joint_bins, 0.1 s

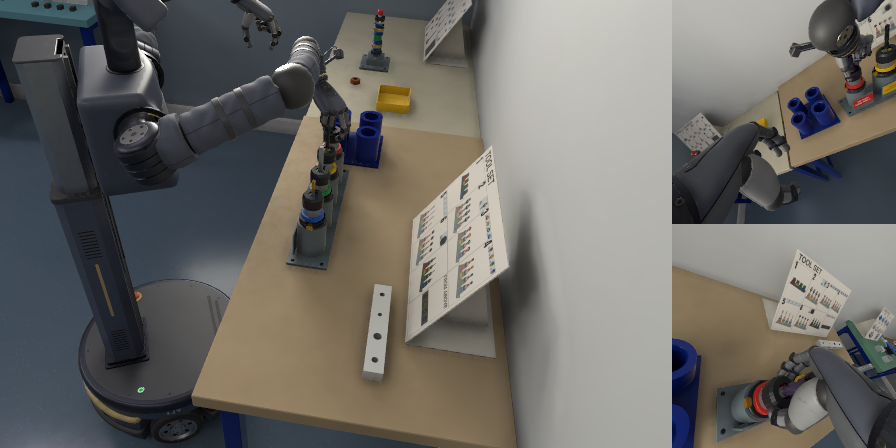R joints 111 0 -107 78 89 -107 137, 551 -11 172, 0 0 -100, 41 -91 0, 42, tips 14 16 124, 24 73 125, 6 74 125, -10 42 56, -22 42 51. L joints -32 102 67 124 100 -80 31, 420 299 302, 0 0 -100, -96 26 0, 46, tips 15 -16 124, 24 -77 125, 6 -78 125, -10 -40 66, -21 -39 59. Torso joints 605. Base. Camera 108 -1230 937, 28 71 -65, 95 -31 6

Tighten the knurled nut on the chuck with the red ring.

126 118 121 104 147 119 153 73 128 128 128 128 128 128 128 128 128 128 128 128 128 128 128 128 127 128 129 128 128 128 124 128 128 128 128 128 128 128 128 128 128 128 128 128 128 128 129 128 128 128
